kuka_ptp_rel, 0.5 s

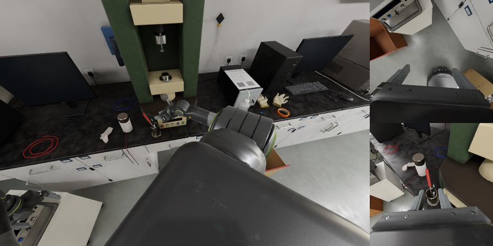R joints -6 44 109 -140 46 8, 516 -413 220, 78 11 -62, 11 -99 -4, 36. L joints 44 8 48 10 -91 5, 640 234 123, 0 0 -100, 0 -100 0, 110. Torso joints 880. Camera 97 -65 786, 34 -53 -78, -84 -55 0

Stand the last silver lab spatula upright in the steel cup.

R: PTP_REL {A1 -12.19, A2 9.22, A3 -1.95, A4 0.18, A5 -6.70, A6 14.78}
L: PTP_REL {A1 0.05, A2 0.05, A3 -0.16, A4 0.07, A5 0.09, A6 -0.05}
